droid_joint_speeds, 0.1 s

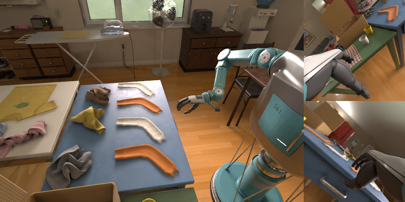R joints 24 72 -64 129 -45 -59 108, 465 -291 145, 63 0 -77, 77 0 63, 45, tips 15 17 124, 21 77 126, 4 77 125. L joints -26 63 44 135 62 -75 25, 387 414 246, 0 0 -100, -100 0 0, 96, tips 15 12 123, 21 -106 124, 4 -106 125. Torso joints 251. Base. Camera 756 378 785, -12 -77 -63, -99 15 1

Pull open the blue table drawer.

[-0.20, -0.26, -0.05, -0.42, -0.71, -0.04, 0.41, 0.61, 0.005, 0.058, -0.015, 0.000, -0.033, -0.010, 0.000, 0.000, 0.000, 0.00, 0.00, 0.00, 0.00, 0.00, 0.00, 0.00, 0.00, 0.000, 0.000, 0.000, 0.000, 0.000, 0.000, 0.000, 0.000, 0.000, 0.000, 0.000, 0.000, 0.00]
